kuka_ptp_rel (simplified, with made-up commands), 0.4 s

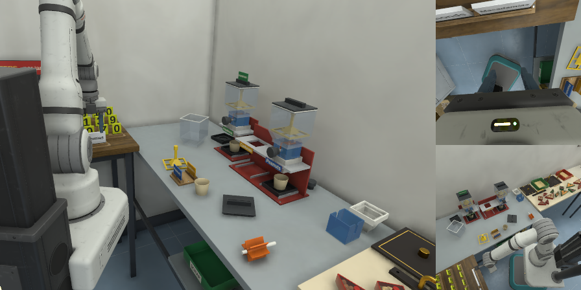R joints -15 14 125 0 41 -16, 448 107 179, 0 0 -100, 52 -85 0, 55. Torso joints 454. Base. Camera -592 -374 585, 93 0 -38, 3 -100 7

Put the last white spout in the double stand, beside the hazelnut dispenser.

PTP_REL {A1 -0.01, A2 -0.23, A3 0.30, A4 0.00, A5 -0.17, A6 0.01}
SET_base({forward -17.9, left 0.3, turn_left 0.80})
